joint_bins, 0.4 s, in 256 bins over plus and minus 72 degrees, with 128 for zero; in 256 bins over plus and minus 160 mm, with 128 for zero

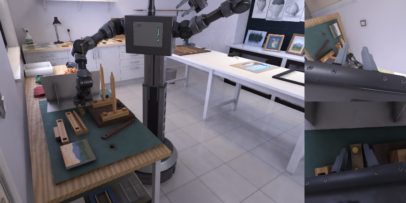R joints 74 23 -132 66 -75 3 88, 437 -428 59, -36 -44 -82, -77 63 0, 40. L joints 150 60 -118 108 -41 25 0, 551 281 718, 60 -62 -50, 1 -63 78, 34. Torso joints 919. Base. Camera 1577 409 736, -87 -22 -43, -25 97 1

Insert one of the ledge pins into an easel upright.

127 128 128 127 129 128 127 93 128 128 128 128 128 128 128 78 128 128 128 128
